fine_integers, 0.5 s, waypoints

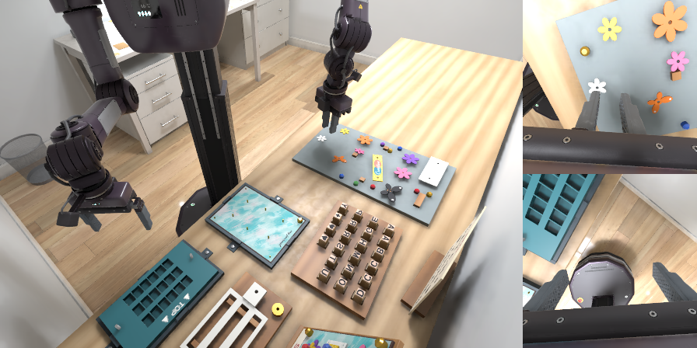R 502 -103 109, 0 0 -100, 0 -100 0, 110. L 124 433 74, 0 0 -100, 86 50 0, 26. Base. Camera 876 243 646, -69 -4 -72, 0 100 -5
50181,-10345,10929,31386,-15,-16,11000,12399,43331,7447,15650,27200,-25,2586,0,0,0

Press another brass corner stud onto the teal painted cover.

50183,-10322,10945,31399,-1,-36,11000,6173,45820,5367,15668,27204,-2,2586,-25,1,3
